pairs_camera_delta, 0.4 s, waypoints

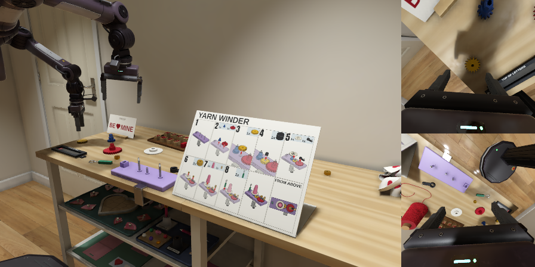R -285 -129 1078, -12 88 46, -99 -8 -11, 110. L -634 -36 1574, 2 96 28, 18 27 -95, 84. Base. Camera 482, -2 -96 -28

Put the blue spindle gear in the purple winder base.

R: position x=-56 y=+42 z=+106 rotation rx=+8.2 ry=-31.3 rz=-13.3 | L: position x=+0 y=+0 z=+0 | base forward=+0 left=+0 turn_left=+0.0
